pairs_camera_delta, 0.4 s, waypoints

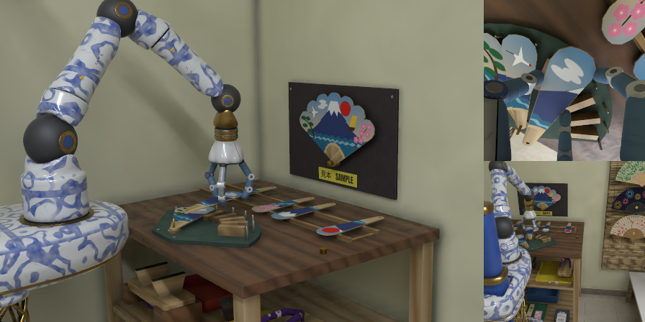R -39 90 1663, 0 97 23, 75 15 -64, 72, tips 0 -37 147, 40 25 146, -40 24 147. Base. Camera 473, -3 -98 -19

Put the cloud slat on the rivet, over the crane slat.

position x=-28 y=+6 z=+2 rotation rx=+0.1 ry=+0.5 rz=-2.3 grip=-3 thumb thumb_x=+0 thumb_y=+3 thumb_z=+0 index index_x=+0 index_y=-2 index_z=+0 middle middle_x=+0 middle_y=-2 middle_z=+0 | base forward=+0 left=+0 turn_left=+0.0
